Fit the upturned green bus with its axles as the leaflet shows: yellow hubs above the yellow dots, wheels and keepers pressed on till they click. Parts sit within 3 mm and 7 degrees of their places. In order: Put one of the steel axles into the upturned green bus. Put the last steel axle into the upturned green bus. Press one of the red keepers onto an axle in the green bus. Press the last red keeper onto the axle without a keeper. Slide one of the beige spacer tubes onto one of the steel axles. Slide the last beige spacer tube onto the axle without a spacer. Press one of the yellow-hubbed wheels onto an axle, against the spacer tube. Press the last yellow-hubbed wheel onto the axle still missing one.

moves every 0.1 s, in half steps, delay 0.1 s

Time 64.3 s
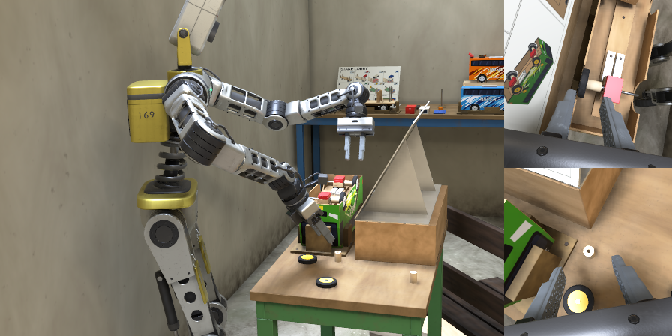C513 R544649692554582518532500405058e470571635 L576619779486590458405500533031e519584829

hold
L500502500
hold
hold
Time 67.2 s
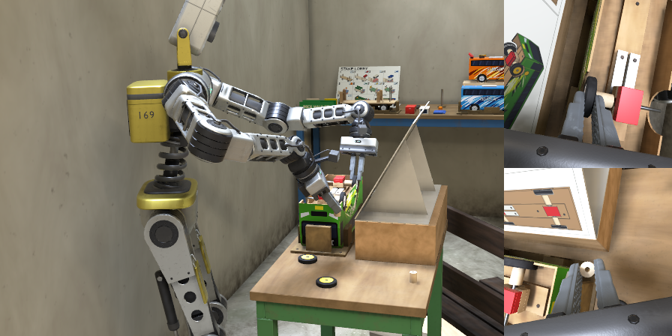C513 R553627700558579519493528404017e475570636 L575631774483590461406497533011e519587824

R505454547550568505500
R502464551551570507500
R502472554553570506500 L500500500
R502480558554568503500e544546535
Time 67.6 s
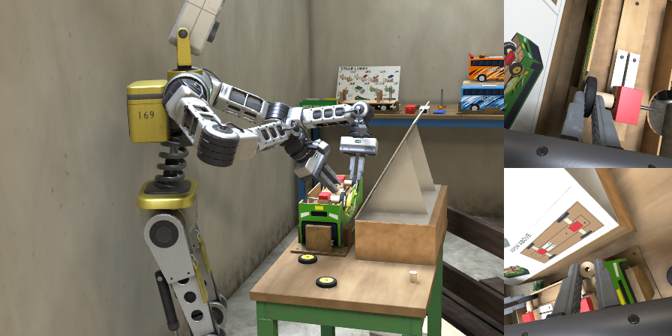C513 R554617711564575517448558438017e482577641 L575631774483590461406497533011e519587824

R499486562553568501500
R497490565553568501500
R496496568552566499500
R495498571553564497500
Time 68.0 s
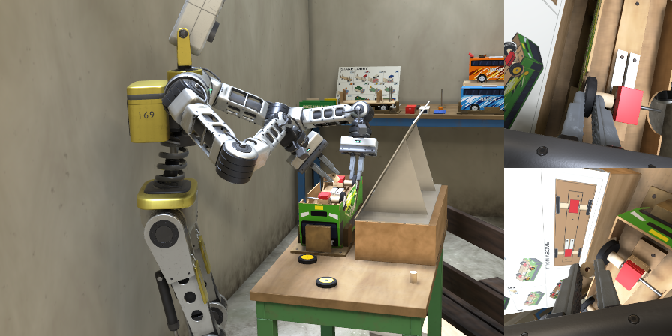C513 R553614723570570512430571490017e490588650 L575631774483590461406497533011e519587824

R493502572553564497500
R491506575553564497500
R490508578552562495500
R489508581548560492500
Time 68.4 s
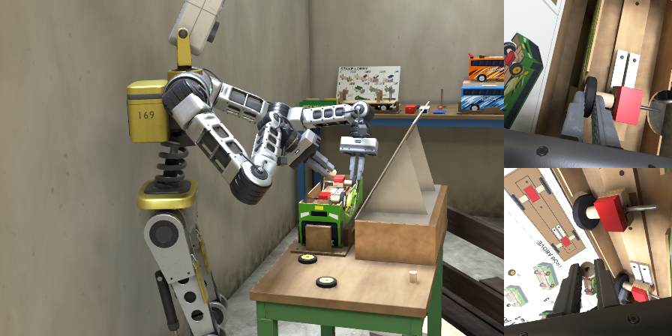C513 R551615741576565502446561557017e496610678 L575631774483590461406497533011e519587824

R487510582547558491500
R485514585546558489500
R483516586545556487500
R482516589544554485500
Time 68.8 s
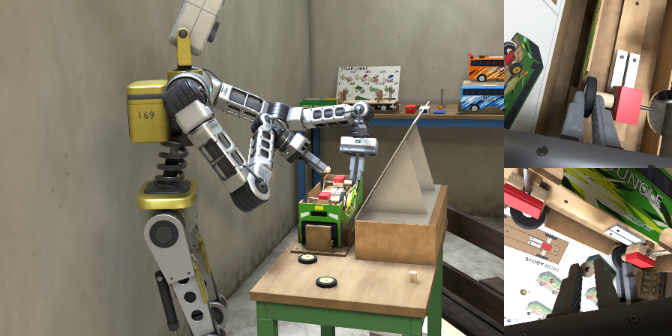C513 R548618760579561489484536592017e492619706 L575631774483590461406497533011e519587824

R483518591543552486500
R484520584536548487500e484490597
R484518572528538489500e508476573
R492514552520526491500e513476550
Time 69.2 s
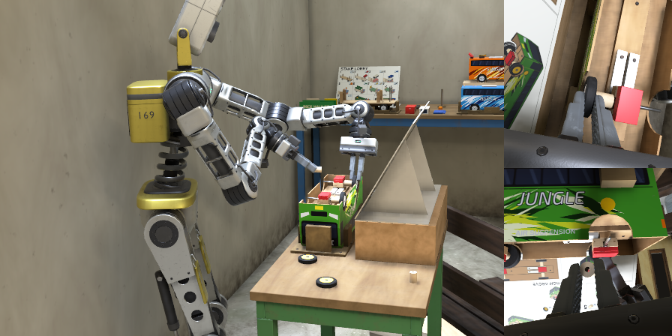C513 R544622779578558476524508597017e488618728 L575631774483590461406497533011e519587824

R497510529512514496500e510484527
R499506512504506500500e507492510
hold
hold
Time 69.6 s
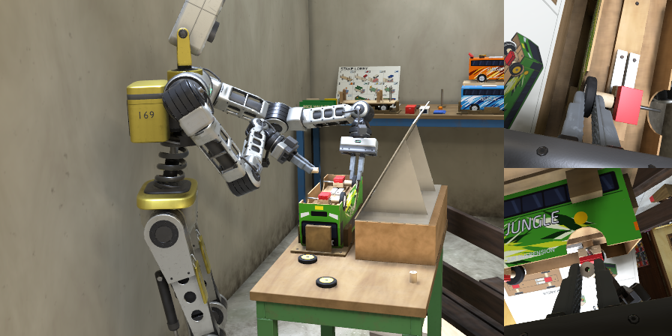C513 R544624784577557472534500594017e490615732 L575631774483590461406497533011e519587824

hold
R500514500
R502528499501500502500
R509536495502498504500
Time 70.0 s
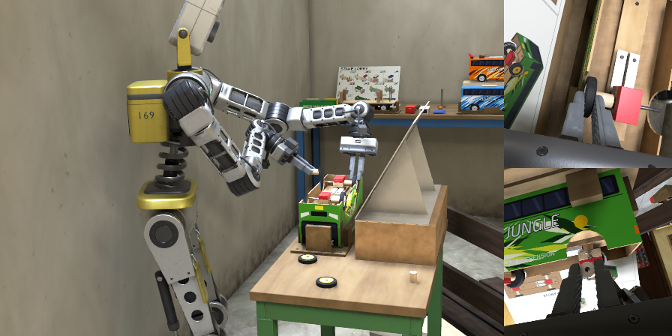C513 R544627784577558473534500594017e489616732 L575631774483590461406497533011e519587824

R517538493504498507500
R520526491
R520508494
R516500496
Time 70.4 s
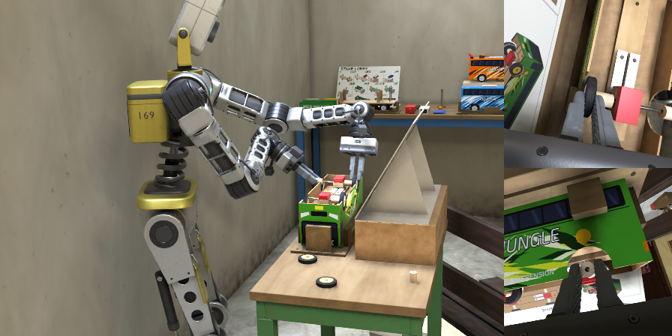C513 R548632783575561474533500594017e489617729 L575631774483590461406497533011e519587824

hold
R504500498
hold
hold
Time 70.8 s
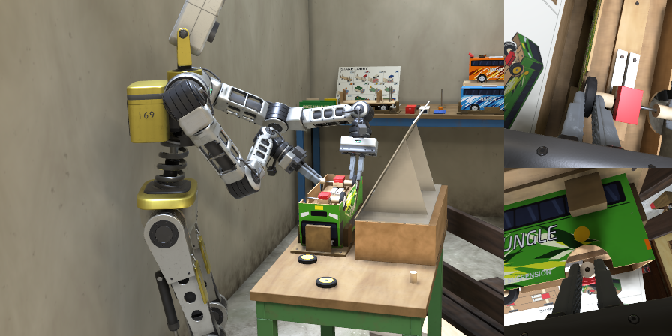C513 R549632782575561474533500594017e490617729 L575631774483590461406497533011e519587824

hold
R504500498
R512500496
R525502491
R531502490
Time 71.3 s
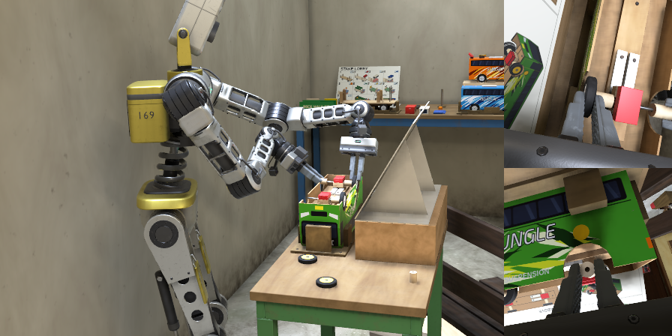C513 R552633782575561474533500594017e491616728 L575631774483590461406497533011e519587824

R525500491
R513500495
hold
hold
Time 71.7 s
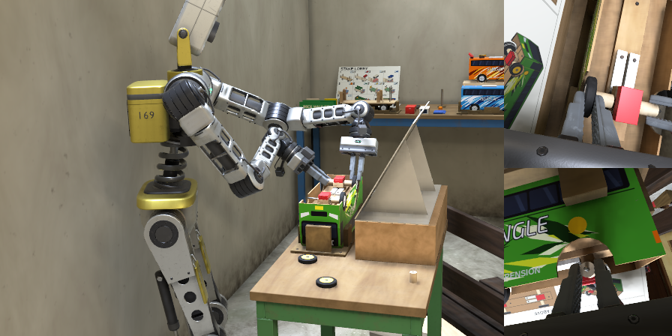C513 R555633780575561474533499594017e492616728 L575631774483590461406497533011e519587824

R500500500500500500510 L500500500500500500520
hold
hold
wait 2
R495494503
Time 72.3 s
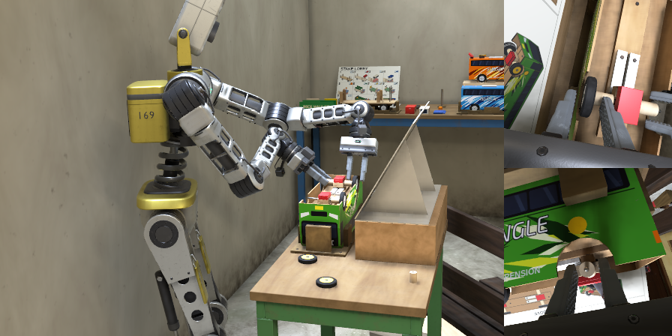C513 R555633780575561474533499594027e492616728 L575631774483590461406497533031e519587824

R487488505
R475480509
R470474507e500498504
R475472488495492498500
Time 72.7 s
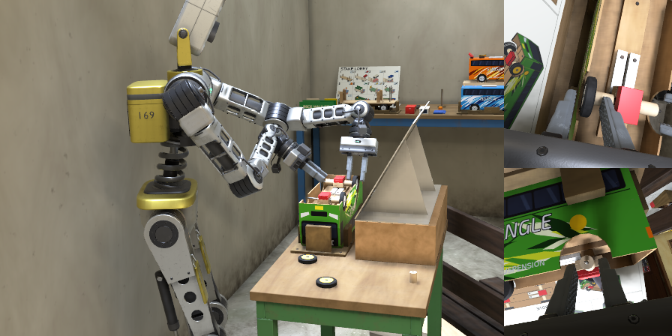C513 R551629782575561474533499595027e491616729 L575631774483590461406497533031e519587824

R490470460487484498500
R500468428476474497500e502516424
R507464403467464497500e481528406
R510468392462462498500e468528394
